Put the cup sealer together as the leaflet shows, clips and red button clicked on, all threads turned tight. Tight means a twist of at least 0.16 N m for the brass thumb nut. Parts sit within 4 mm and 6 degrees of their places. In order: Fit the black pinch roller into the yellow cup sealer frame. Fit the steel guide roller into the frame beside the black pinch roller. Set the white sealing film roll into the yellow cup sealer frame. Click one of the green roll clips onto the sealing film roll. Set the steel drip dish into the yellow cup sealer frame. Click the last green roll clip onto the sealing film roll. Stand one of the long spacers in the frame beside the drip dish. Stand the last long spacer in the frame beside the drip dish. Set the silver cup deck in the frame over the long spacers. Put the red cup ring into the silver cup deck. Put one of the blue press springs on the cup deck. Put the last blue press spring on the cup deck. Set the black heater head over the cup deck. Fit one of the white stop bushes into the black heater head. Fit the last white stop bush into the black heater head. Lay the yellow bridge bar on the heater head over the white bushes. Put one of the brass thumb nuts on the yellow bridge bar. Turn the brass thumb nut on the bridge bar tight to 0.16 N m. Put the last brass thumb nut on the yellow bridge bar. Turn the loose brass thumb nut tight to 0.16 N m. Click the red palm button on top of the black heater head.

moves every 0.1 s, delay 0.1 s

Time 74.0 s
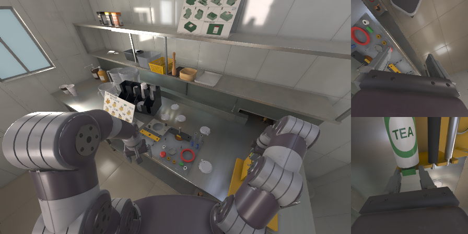C544 R624678344501600500448501415048e589573306 L453651325500600500404500473090e452541279

R500484499 L523527529500510500500
R499475500 L528534536500512500500
R499471500 L529535537501512500500
R499479499 L529534537501513499500
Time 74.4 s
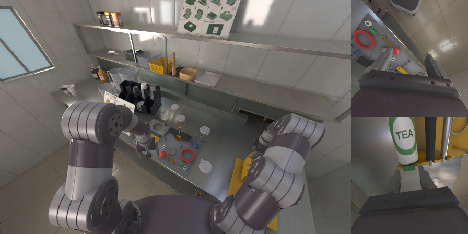C544 R624670344501600501448501415048e588569304 L462663337499600499401499486086e456548294

L529533536501513499500
L530534537501512499500
L530535537501512500500
L530534537502513500500
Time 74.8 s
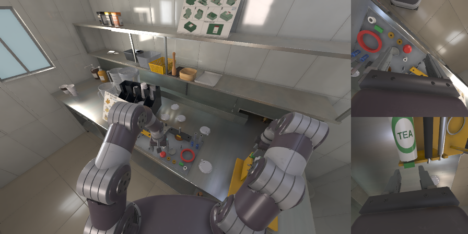C544 R624666343501600501448501415048e586566303 L475678353499600499400499504086e464562312

R498499499 L529534537502513499500
L530534538501513499500
L527532535501512499500
L519522523501508499500
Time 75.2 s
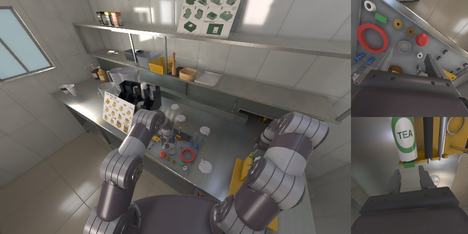C544 R624667343501600501448501415048e586566302 L488692369499600499403499523086e473580324

L509511511502504499500
hold
hold
L499499500500500500500
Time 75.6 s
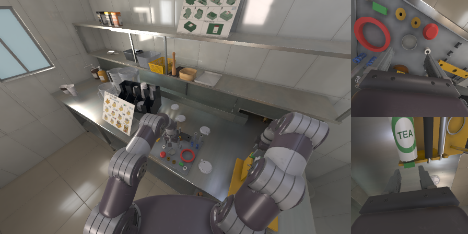C544 R623667343501600500448501415048e586566302 L492697374500600500404500528086e476589328

hold
hold
hold
L499499498
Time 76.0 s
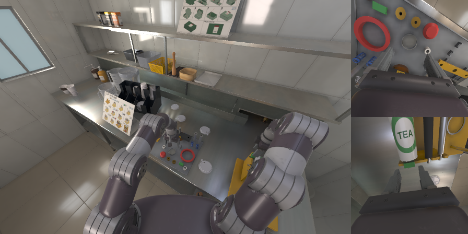C544 R624667343501600500448501415048e586566302 L492697374499600500404499528086e476589328

hold
L498499498
L497499498
hold
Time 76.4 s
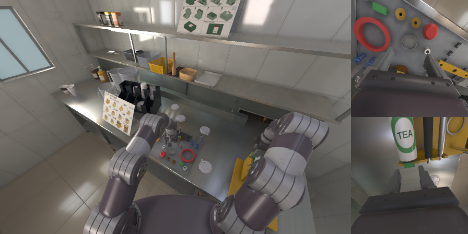C544 R624667343501600500448501415048e586566303 L491697374499600500404499528086e476589328

hold
L499522496500500500486
L499544494
L499547494500500499500
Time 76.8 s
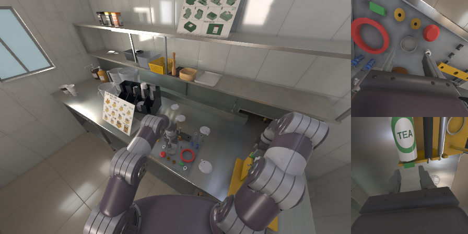C544 R624667343501600501448501415048e586566303 L491703373499600500404499528072e476591329

L499537497500500499500
L499525498
L499516498
L499508498
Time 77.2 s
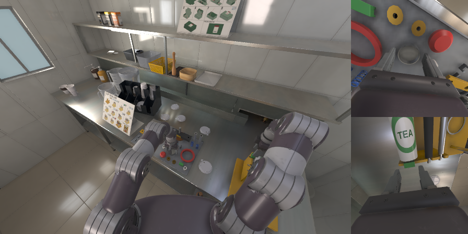C544 R624667343501600500448501415048e586566302 L491718372500600499404500528072e477604331

hold
hold
L499499499500500500481
hold
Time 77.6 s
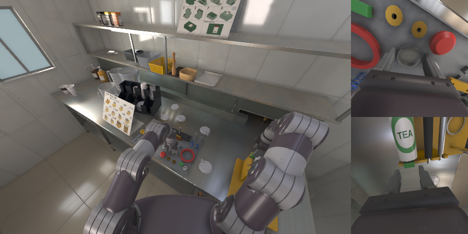C544 R624667343501600500448501415048e586566302 L491719372500600499404500528070e477606332

hold
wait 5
L500499500
hold
L499499500
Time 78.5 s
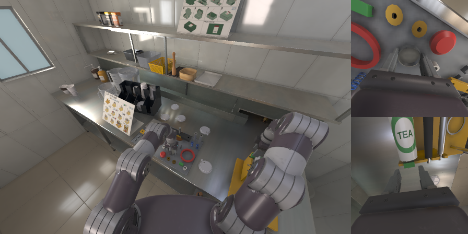C544 R624667343501600500448501415048e586566302 L491719372500600499404500528057e477606332

hold
hold
R478497505 L499486499
R457496511 L498471497
R446499518500501500500 L492459490500498500500
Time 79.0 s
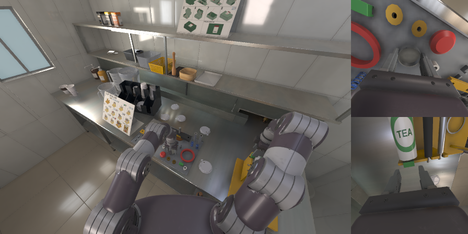C544 R620667344500600500448501415048e584565303 L491717372500600499404500528057e476605332

R444505522500503500507 L484456481500496500500
R444510526500505500500 L476459470500493500500
R444513527500505501500 L470464460499491500500
R444515528501506501500 L467467456499491500500
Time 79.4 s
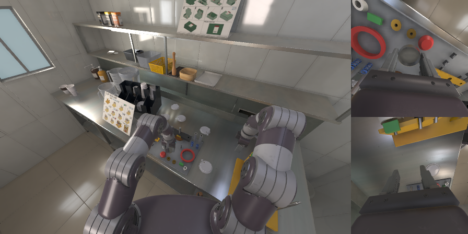C544 R598669354501600500444500417055e573564309 L486700365500600501403500523057e473585326

R444515526501508500500 L465468455499491500500
R447513520501518500500 L465468454499490500500
R452512514501529501500 L465468454499490501500
R455511509501535501500 L465467455499490501500
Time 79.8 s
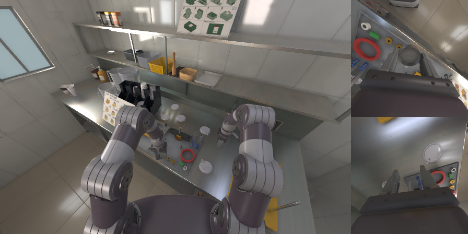C544 R575675365501600500432501427055e562568317 L472686347501600501400501509057e464567314

R455511506500535501500 L465467455499490501500
R454510505500536501500 L465467454499491500500
R454510503501536500500 L468470457499491500500
R454511500500535500500 L480482473499494501500
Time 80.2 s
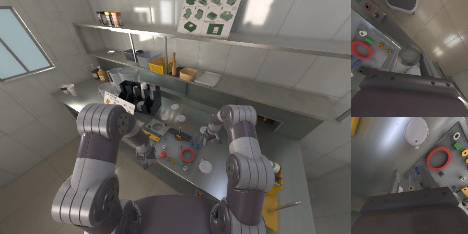C544 R558680368500600500407500463055e552572321 L459674331501600501400501497057e455552297

R454511498500535501500 L493494489
R454511499500534501500 L499499499
R453512499500531500500
R447512501500521500500
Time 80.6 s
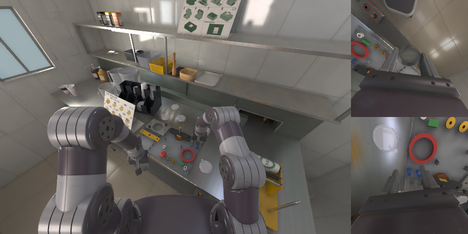C544 R536685369500600499402500521055e541575324 L453668322500600500400500490057e452548291

R440512503501511501500
R436512505501506501500
R436513506500505501500
R437514507500504501500
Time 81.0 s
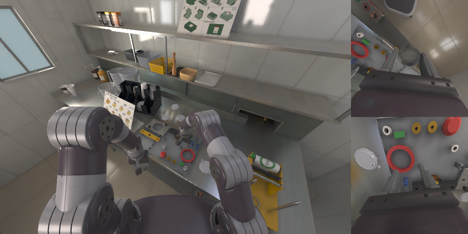C544 R512690370500600499409501542055e526582325 L453668322500600501400500490057e452548290

R440513506501504501500 L501499499
R463507503
R487502500
hold
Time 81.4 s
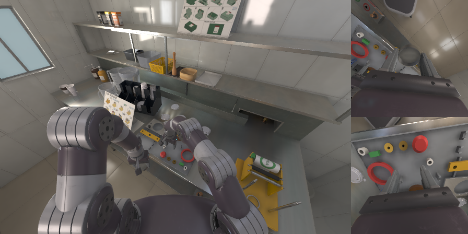C544 R490696372501600499412501547055e513593325 L453668322500600500400500490057e453548290

hold
hold
hold
R501499500
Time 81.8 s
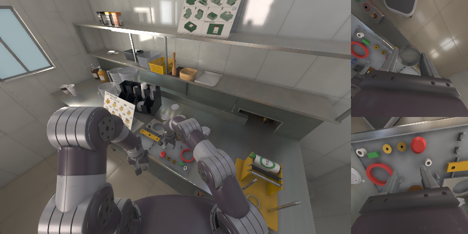C544 R489696373500600500412500547055e513593325 L453668322500600501400500490057e452548290

R502499500 L501499499
L502499499
hold
hold
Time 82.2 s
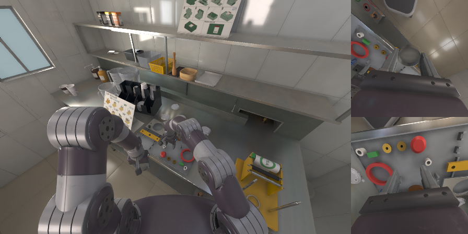C544 R489696373500600500412500547055e513593325 L453668322500600500401500490057e453548290

hold
B497497500
B489489500
R502499498500500500500 B478478500
